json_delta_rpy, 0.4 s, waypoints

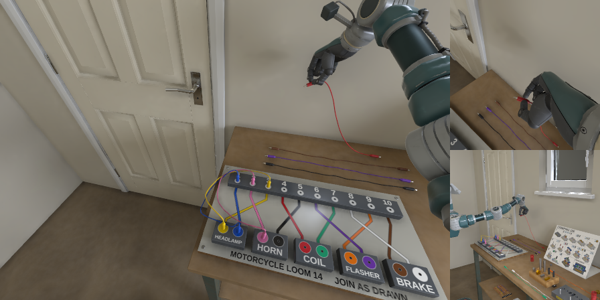R 747 -101 1125, -18 18 -97, 95 29 -13, 1, tips 18 34 107, 19 54 108, 6 45 62, -10 43 56, -22 41 51. Base. Camera 135 17 1392, 70 18 -69, 24 -97 0

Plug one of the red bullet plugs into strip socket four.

{"arm": {"position": {"x": -14.6, "y": -24.3, "z": 50.0}, "rotation": {"roll": -9.4, "pitch": -4.8, "yaw": 15.9}, "grip": 0.00, "thumb": {"thumb_x": -1.0, "thumb_y": 7.0, "thumb_z": -3.0}, "index": {"index_x": 1.2, "index_y": -5.8, "index_z": -3.7}, "middle": {"middle_x": 0.0, "middle_y": 0.1, "middle_z": 0.1}, "ring": {"ring_x": -0.2, "ring_y": 0.3, "ring_z": -0.3}, "little": {"little_x": 0.9, "little_y": -1.2, "little_z": 1.2}}, "base": {"forward": 0.0, "left": -0.2, "turn_left": 0.0}}
